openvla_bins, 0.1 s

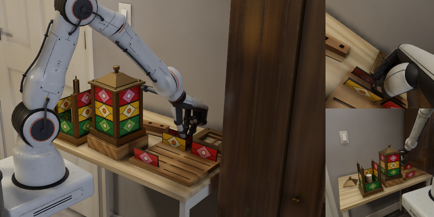R 86 93 1854, 2 91 42, 62 -35 71, 0, tips 21 55 176, 33 76 178, 9 76 178, -14 58 92, -30 56 83. Base. Camera 850, 1 -93 -38

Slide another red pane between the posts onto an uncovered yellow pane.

128 128 128 128 128 128 0 128 128 128 128 127 128 128 128 128 128 128 127 128 128 127 128 128 128
